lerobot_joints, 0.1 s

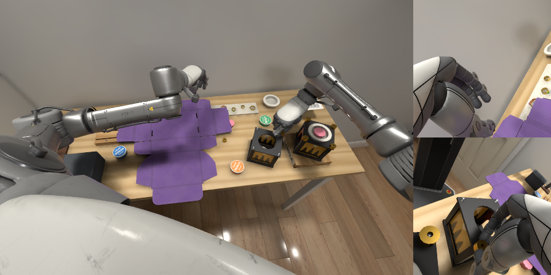R joints 60 23 -53 66 96 -95 -94, 625 -61 904, 0 -1 -100, -79 61 -1, 4, tips 17 37 122, 19 65 123, 7 49 67, -11 46 60. L joints 21 55 -40 121 8 -62 59, 631 286 992, 31 2 -95, -95 9 -31, 27, tips 15 -29 134, 26 -72 136, 7 -72 135, -11 -44 71. Torso joints 824. Base. Head 24 56. Camera 121 31 1510, 51 22 -83, 40 -92 0
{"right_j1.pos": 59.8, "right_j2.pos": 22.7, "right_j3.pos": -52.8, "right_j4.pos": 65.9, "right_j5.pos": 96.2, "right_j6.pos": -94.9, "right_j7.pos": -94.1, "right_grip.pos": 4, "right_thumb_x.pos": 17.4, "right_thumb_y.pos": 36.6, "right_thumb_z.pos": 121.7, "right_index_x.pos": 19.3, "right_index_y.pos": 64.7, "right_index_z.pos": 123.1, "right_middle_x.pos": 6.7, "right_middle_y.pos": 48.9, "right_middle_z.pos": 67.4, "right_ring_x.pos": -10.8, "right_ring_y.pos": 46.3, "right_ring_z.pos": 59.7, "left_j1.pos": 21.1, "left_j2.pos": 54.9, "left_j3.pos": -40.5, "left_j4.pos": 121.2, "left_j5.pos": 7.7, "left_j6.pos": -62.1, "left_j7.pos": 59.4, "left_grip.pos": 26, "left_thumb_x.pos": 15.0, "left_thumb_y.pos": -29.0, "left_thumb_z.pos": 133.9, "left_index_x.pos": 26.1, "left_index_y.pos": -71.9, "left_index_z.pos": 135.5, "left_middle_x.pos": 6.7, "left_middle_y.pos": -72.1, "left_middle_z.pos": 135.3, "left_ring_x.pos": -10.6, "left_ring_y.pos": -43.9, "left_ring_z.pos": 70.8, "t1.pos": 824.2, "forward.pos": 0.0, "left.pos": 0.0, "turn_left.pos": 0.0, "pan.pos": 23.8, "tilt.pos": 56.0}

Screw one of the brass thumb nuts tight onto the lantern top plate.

{"right_j1.pos": 53.4, "right_j2.pos": 28.4, "right_j3.pos": -49.4, "right_j4.pos": 78.1, "right_j5.pos": 92.4, "right_j6.pos": -81.7, "right_j7.pos": -70.6, "right_grip.pos": 0, "right_thumb_x.pos": 16.4, "right_thumb_y.pos": 47.6, "right_thumb_z.pos": 118.4, "right_index_x.pos": 20.6, "right_index_y.pos": 55.2, "right_index_z.pos": 119.1, "right_middle_x.pos": 6.8, "right_middle_y.pos": 48.5, "right_middle_z.pos": 67.6, "right_ring_x.pos": -10.8, "right_ring_y.pos": 45.9, "right_ring_z.pos": 60.0, "left_j1.pos": 21.0, "left_j2.pos": 54.9, "left_j3.pos": -40.5, "left_j4.pos": 121.2, "left_j5.pos": 7.6, "left_j6.pos": -62.0, "left_j7.pos": 59.4, "left_grip.pos": 26, "left_thumb_x.pos": 14.8, "left_thumb_y.pos": -28.8, "left_thumb_z.pos": 134.3, "left_index_x.pos": 26.1, "left_index_y.pos": -71.8, "left_index_z.pos": 135.5, "left_middle_x.pos": 6.8, "left_middle_y.pos": -71.5, "left_middle_z.pos": 135.3, "left_ring_x.pos": -10.6, "left_ring_y.pos": -43.8, "left_ring_z.pos": 70.6, "t1.pos": 824.8, "forward.pos": 0.1, "left.pos": 0.1, "turn_left.pos": 0.0, "pan.pos": 23.7, "tilt.pos": 56.0}
